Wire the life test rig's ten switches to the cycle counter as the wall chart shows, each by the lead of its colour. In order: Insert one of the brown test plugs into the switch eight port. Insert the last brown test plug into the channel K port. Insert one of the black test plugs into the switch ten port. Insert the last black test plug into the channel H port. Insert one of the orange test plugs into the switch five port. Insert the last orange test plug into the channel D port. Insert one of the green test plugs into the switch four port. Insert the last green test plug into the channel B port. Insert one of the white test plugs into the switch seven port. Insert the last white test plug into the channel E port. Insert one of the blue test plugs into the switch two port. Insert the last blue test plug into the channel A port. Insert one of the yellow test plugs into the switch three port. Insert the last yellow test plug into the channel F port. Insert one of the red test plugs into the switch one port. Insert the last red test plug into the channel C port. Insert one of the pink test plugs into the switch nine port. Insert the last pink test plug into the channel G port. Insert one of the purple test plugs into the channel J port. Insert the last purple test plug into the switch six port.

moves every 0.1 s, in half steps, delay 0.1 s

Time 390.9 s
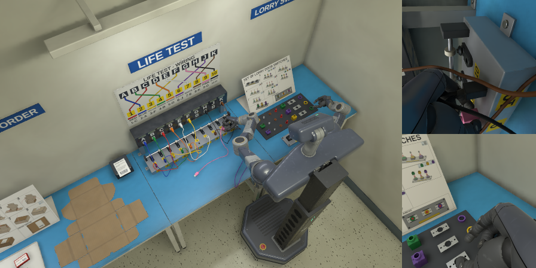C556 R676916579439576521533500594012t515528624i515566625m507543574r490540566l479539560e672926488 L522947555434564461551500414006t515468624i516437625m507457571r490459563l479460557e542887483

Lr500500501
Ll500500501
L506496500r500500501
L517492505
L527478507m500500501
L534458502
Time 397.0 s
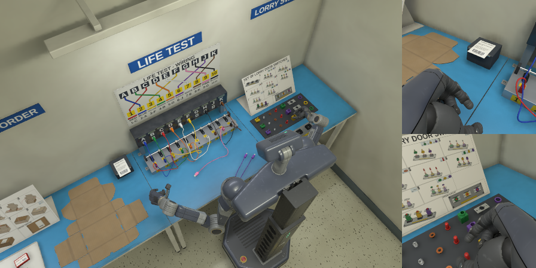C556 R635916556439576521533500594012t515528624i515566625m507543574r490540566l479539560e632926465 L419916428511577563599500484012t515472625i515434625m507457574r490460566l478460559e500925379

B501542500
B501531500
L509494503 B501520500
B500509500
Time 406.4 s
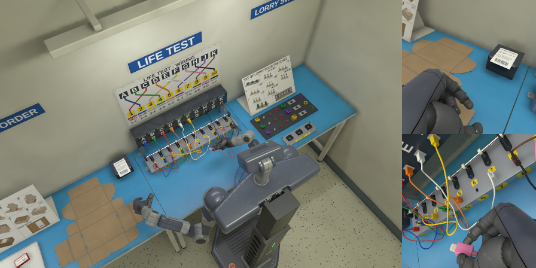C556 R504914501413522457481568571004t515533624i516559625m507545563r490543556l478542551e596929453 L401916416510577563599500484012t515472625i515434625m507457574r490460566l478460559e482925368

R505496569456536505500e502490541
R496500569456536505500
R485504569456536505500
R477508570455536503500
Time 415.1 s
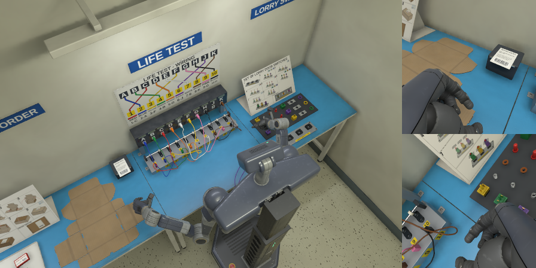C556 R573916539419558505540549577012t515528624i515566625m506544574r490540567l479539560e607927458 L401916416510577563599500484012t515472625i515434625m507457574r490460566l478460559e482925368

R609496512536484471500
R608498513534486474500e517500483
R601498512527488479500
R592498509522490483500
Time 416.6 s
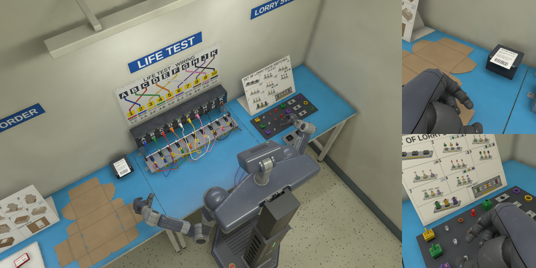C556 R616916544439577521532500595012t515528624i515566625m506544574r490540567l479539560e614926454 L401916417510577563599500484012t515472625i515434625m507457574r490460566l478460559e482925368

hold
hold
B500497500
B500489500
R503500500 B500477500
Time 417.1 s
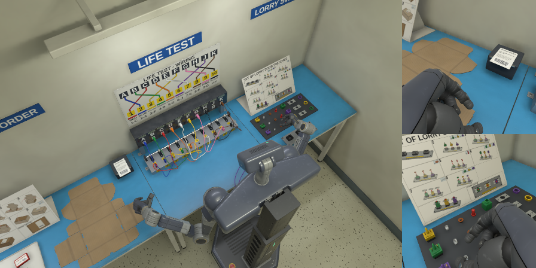C556 R616916544439577521532500595012t515528624i515566625m506544574r490540567l479539560e614926454 L401916417511577563599500484012t515472625i515434625m507457574r490460566l478460559e482925368

B500464500
B499454499
B499447499
B500442499
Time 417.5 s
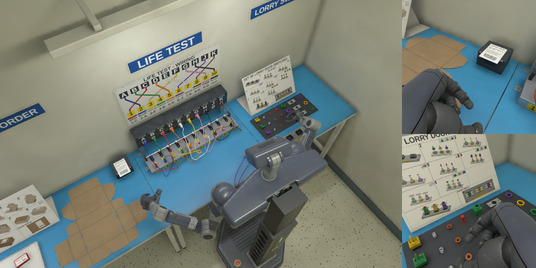C556 R628916552439577521533500595012t515528624i515566625m506544574r490540567l479539560e627926462 L413916424511577563599500484012t515472625i515434625m507457574r490460566l478460559e495925376

B500439500
B499439500
B499442499
B499447499
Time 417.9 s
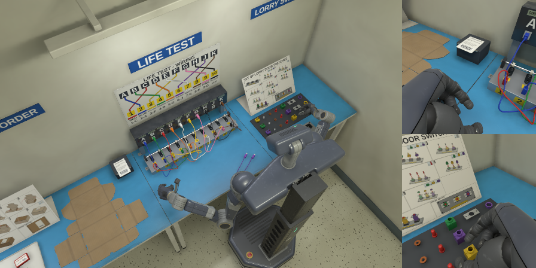C556 R652916565439577521533500595012t515528624i515566625m506544574r490540567l479539560e650926475 L437916438511577563599500484012t515472625i515434625m507457574r490460566l478460559e518925390

B500454500
B500464500
B500475499
B500487500
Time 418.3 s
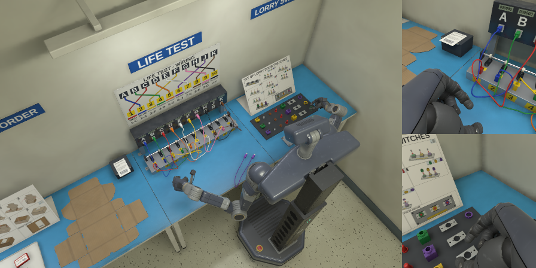C556 R672916577439577521533501594012t515528624i515566625m506544574r490540567l479539560e670926487 L457916450510577563599500484012t515472625i515434625m507457574r490460566l478460559e538925402

hold
hold
hold
hold
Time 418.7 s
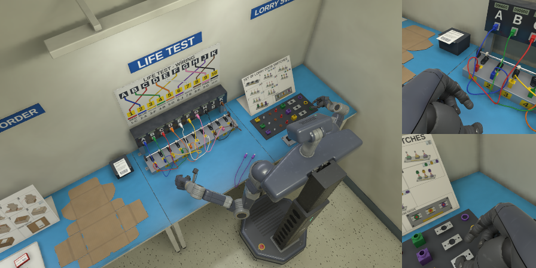C556 R673916577439577521533500595012t515528624i515566625m506544574r490540567l479539560e670926487 L457916451511577563599500484012t515472625i515434625m507457574r490460566l478460559e538925402

hold
hold
hold
hold
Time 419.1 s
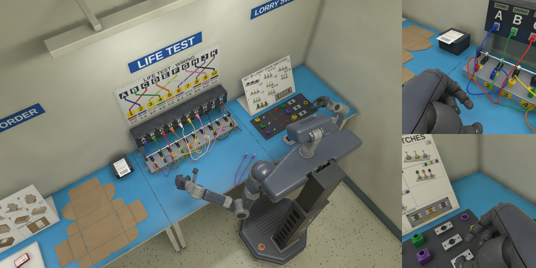C556 R673916578439577521533500594012t515528624i515566625m506544574r490540567l479539560e671926487 L458916451511577563599500483012t515472625i515434625m507457574r490460566l478460559e538925402

hold
Le499504516
Le497506531
Le498506534
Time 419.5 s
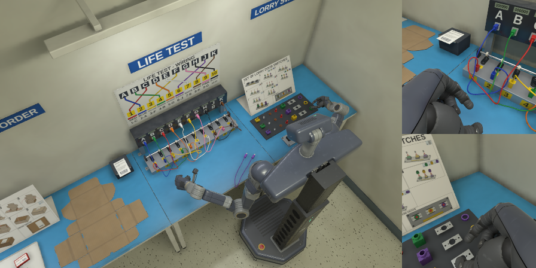C556 R673916577439577521533500594012t515528624i515566625m506544574r490540567l479539560e671926487 L458916451511577563599500484012t515472625i515434625m507457574r490460566l478460559e538925403

Le498504534
Le498502534
Le497502531
Le497502531
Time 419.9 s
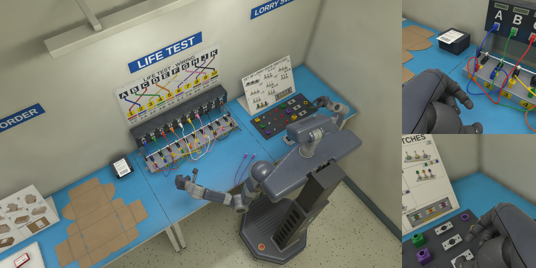C556 R673916577439577521533500594012t515528624i515566625m506544574r490540567l479539560e671926487 L458916451511577563599500484012t515472625i515434625m507457574r490460566l478460559e538926411

Le497500531
Le497500531
Le495500531
L503498500e497498531
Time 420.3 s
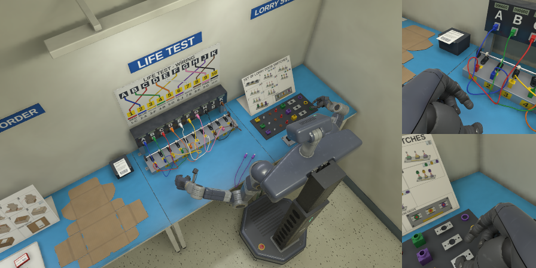C556 R673916577439577521533500594012t515528624i515566625m506544574r490540567l479539560e670926487 L458916451511577563599500484012t515472625i515434625m507457574r490460566l478460559e537926418

L520500508500502500500e514502520
L543504519500504500500e534510505
L568510530500506500500
L587512540500510500500
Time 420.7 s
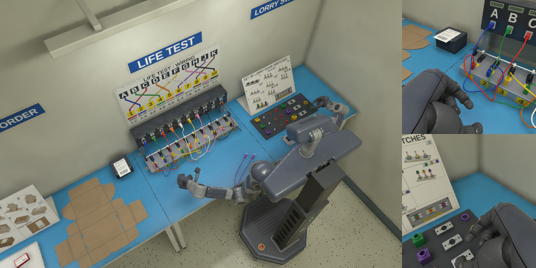C556 R673916577439577521533500594012t515528624i515566625m506544574r490540567l479539560e670926487 L462917453512577563598500482012t515472625i515434625m507457574r490460566l478460559e541927422

L598512549500512500500
L601512551500514500500
L602514550501518499500
L601516548501518499500
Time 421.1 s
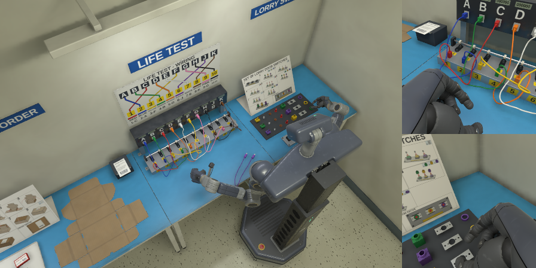C556 R673916577439577521533500594012t515528624i515566625m506544574r490540567l479539560e671926487 L486920465518577561596500472012t515472625i515434625m507457574r490460566l478460559e564930418

L599514550500516500500
L602514550500516500500
L602516550501516499500
L601516548501516499500
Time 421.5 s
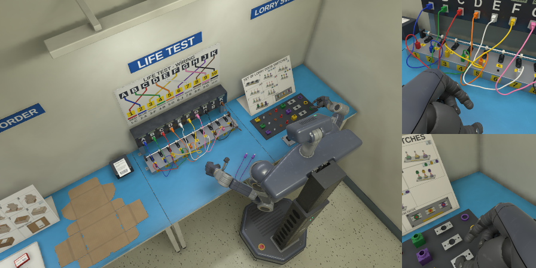C556 R673916578439577521533500594012t515528624i515566625m506544574r490540567l479539560e671926487 L510923476525577558592500460012t515472625i515434625m507457574r490460566l478460559e582926409

L601518548500514500500
L601520548501510501500
L599522547503506500500
L599526547
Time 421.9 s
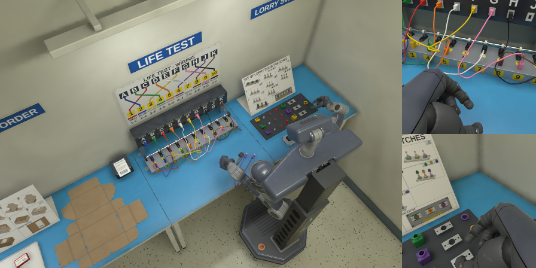C556 R673916578439577521533500594012t515528624i515566625m506544574r490540567l479539560e671926487 L530927486530577556588500453012t515472625i515434625m507457574r490460566l478460559e592921398

L594540544
L585552542e514476466
L558560526e503486475
L527562510e504490487
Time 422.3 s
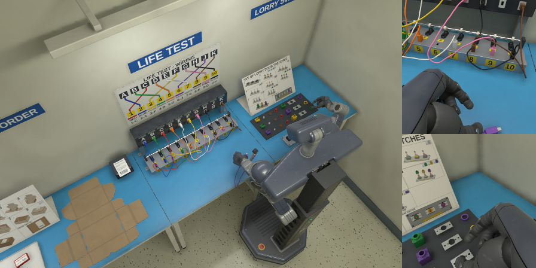C556 R673916578439577521533500594012t515528624i515566625m506544574r490540567l479539560e671926487 L551936496531577556588500452012t515472625i515434625m507457574r490460566l478460559e598913389

L507554501e501494496
L500540497e497498497
L497520497e499500499
L497506497e499500501
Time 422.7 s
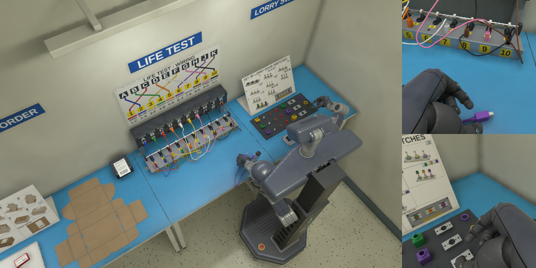C556 R673916578439577521533500594012t515528624i515566625m506544574r490540567l479539560e671926487 L555948498531576556587500452012t515472625i515434625m507457574r490460566l478460559e598912387

Le499500501
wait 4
L497498497
hold
hold
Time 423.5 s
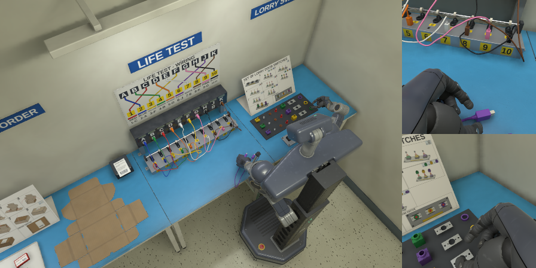C556 R673916578439577521533500594012t515528624i515566625m506544574r490540567l479539560e671926487 L555948498531577556588500452012t515472625i515434625m507457574r490460566l478460559e598912387

L500500497
hold
L500504506500502500500
L500508525500504500500
L499516535500504500500
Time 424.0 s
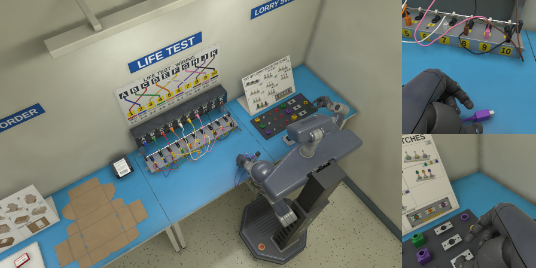C556 R673916577439577521533500594012t515528624i515566625m506544574r490540567l479539560e671926487 L555949499532577556587500451012t515472625i515434625m507457574r490460566l478460559e598913387

L499524530
L500526517500502500500
L500522506
L496512499
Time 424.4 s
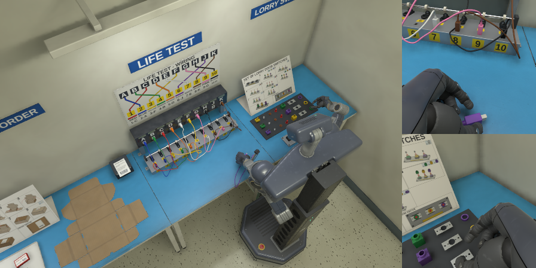C556 R673916578439577521533500594012t515528624i515566625m506544574r490540567l479539560e671926487 L555954506533577555586500449012t515472625i515434625m507457574r490460566l478460559e594917392

L492502500
L487494504
L485490507
L483490509
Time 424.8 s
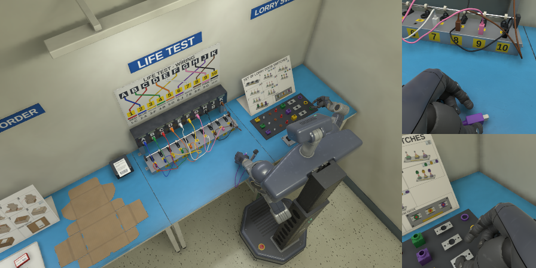C556 R673916578439577521533500594012t515528624i515566625m506544574r490540567l479539560e671926487 L553955506533577555586500449012t515472625i515434625m507457574r490460566l478460559e592918393

L482492507
L482494507
L483498506
L490494502
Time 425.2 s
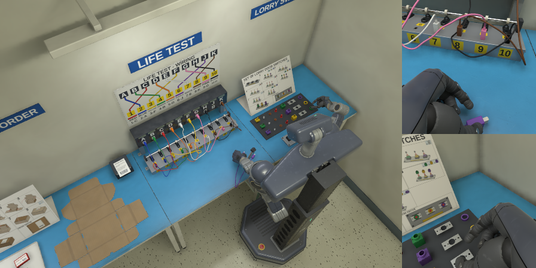C556 R673916578439577521533500594012t515528624i515566625m506544574r490540567l479539560e671926487 L549953509533577555586500449012t515472625i515434625m507457574r490460566l478460559e589921396

L499482493
L505474480
L511478463
L512486456
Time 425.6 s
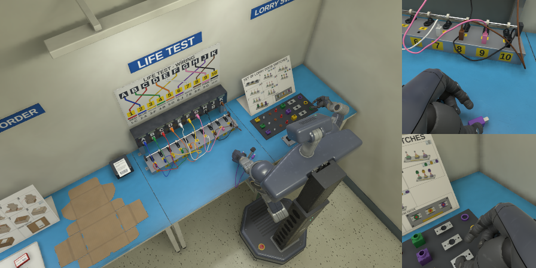C556 R673916578439577521533500594012t515528624i515566625m506544574r490540567l479539560e671926487 L549949506533577555586500449012t515472625i515434625m507457574r490460566l478460559e589921395

L511492463
L507496476
L503498489
hold
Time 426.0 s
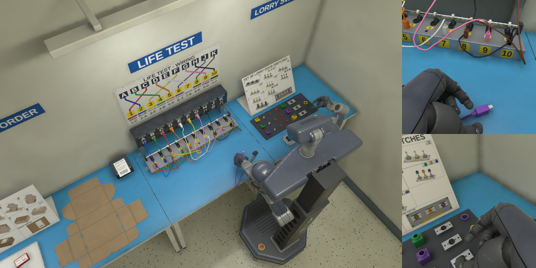C556 R673916577439577521533500594012t515528624i515566625m506544574r490540567l479539560e671926487 L551948500533577555586500449012t515472625i515434625m507457574r490460566l478460559e594916389

hold
hold
L497504511500494500500
L495508526500488500500
L492512534500488500500
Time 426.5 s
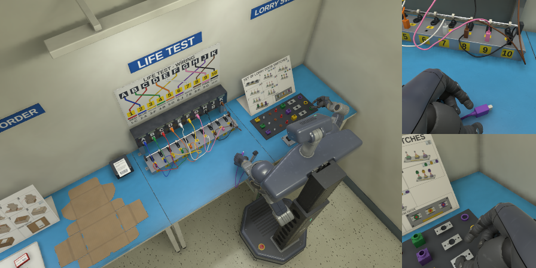C556 R673916577439577521533500594012t515528624i515566625m506544574r490540567l479539560e671926487 L551948501532577556587500450012t515472625i515434625m507457574r490460566l478460559e595916390

L493518535501490499500e492516531
L495520523
L497522509500498500500
L499518501
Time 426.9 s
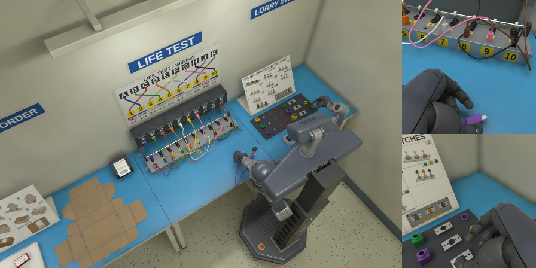C556 R673916578439577521533500594012t515528624i515566625m506544574r490540567l479539560e671926487 L550952508528577558590500457012t515472625i515434625m507457574r490460566l478460559e594919396

L499512499
L494504500
L489496503
L484492504
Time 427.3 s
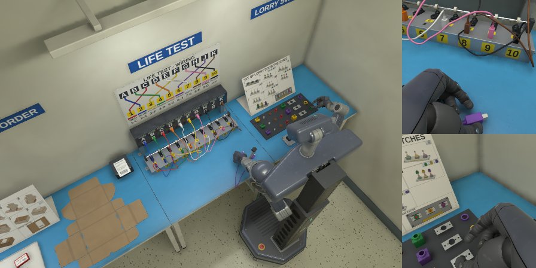C556 R673916578439577521533500594012t515528624i515566625m506544574r490540567l479539560e671926487 L549955509528577558590500457012t515472625i515434625m507457574r490460566l478460559e594919397

L482490504
L482492504
L480494506
L483496506
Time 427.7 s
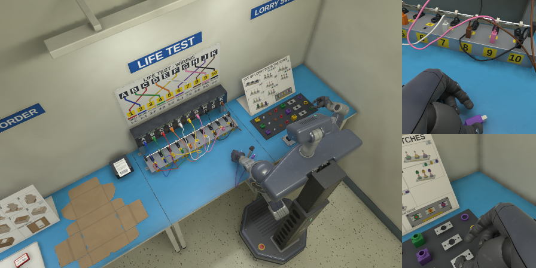C556 R673916578439577521533500594012t515528624i515566625m506544574r490540567l479539560e671926487 L546954511528577558590500457012t515472625i515434625m507457574r490460566l478460559e590921399

L486496503
L494486497
L503476486
L512476470
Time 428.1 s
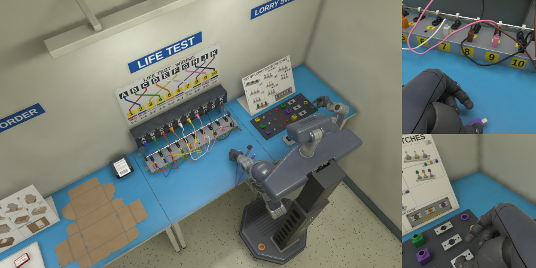C556 R673916578439577521533500594012t515528624i515566625m506544574r490540567l479539560e671926487 L543952512528577558590500457012t515472625i515434625m507457574r490460566l478460559e588923400

L518484459
L515490462
L512494470
L505498483
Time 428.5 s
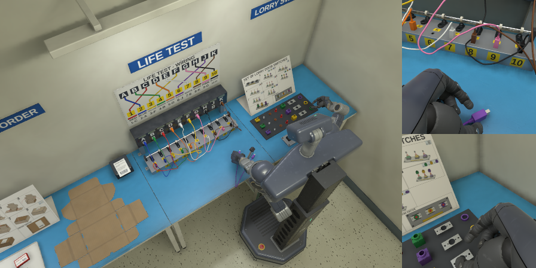C556 R673916577439577521533500594012t515528624i515566625m506544574r490540567l479539560e671926487 L546948504528577558590500457012t515472625i515434625m507457574r490460566l478460559e594918395

hold
hold
hold
hold
hold
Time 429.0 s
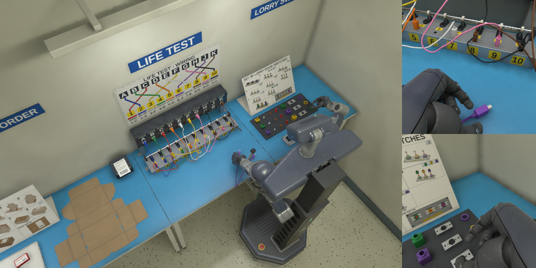C556 R673916578439577521533500594012t515528624i515566625m506544574r490540567l479539560e671926487 L547948503528577558590500457012t515472625i515434625m507457574r490460566l478460559e595917393

Le486504492
Le476508485
L499502499500498500500e480506489
L497506511500486500500e502504510
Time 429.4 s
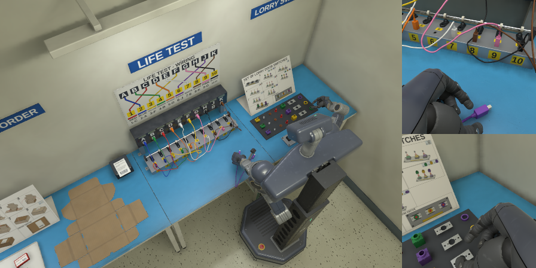C556 R673916578439577521533500594012t515528624i515566625m506544574r490540567l479539560e671926487 L547948503528577558590500457012t515472625i515434625m507457574r490460566l478460559e593918392

L496510524500476500500e519502530
L495514531500476500500e512508534
L495520528501480501500e493512527
L496524516501488501500
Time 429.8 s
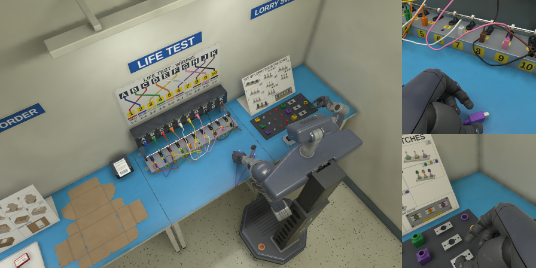C556 R673916578439577521533500594012t515528624i515566625m506544574r490540567l479539560e670926487 L546951509518577561596500472012t515472625i515434625m507457574r490460566l478460559e594919397

L497524503
L500520497
L500514497
L500508497
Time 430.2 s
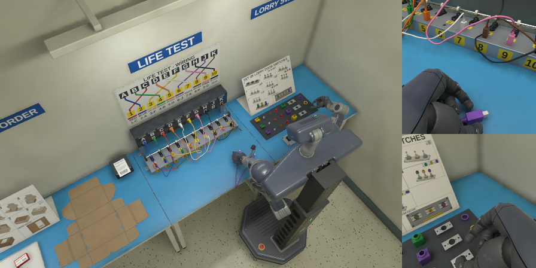C556 R673916578439577521533500594012t515528624i515566625m506544574r490540567l479539560e670926487 L545956510516577562597500475012t515472625i515434625m507457574r490460566l478460559e593920398

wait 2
Lt499500499
Lt499494499i501504500
Lt499494500i501505500
Lt499496500
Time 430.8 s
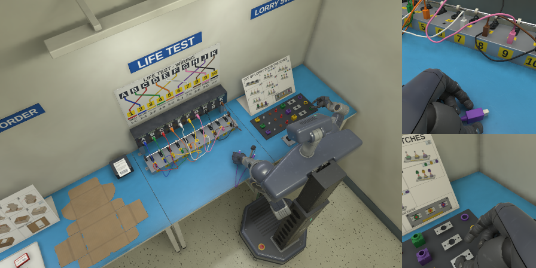C556 R673916578439577521533500594012t515528624i515566625m506544574r490540567l479539560e671926487 L545957510516577562597500475011t516471624i515435625m507457574r490460566l478460559e593920398

Lt499496500i500505500
Lt499495500i500505500
Li500505500
Lt499498499i500503499
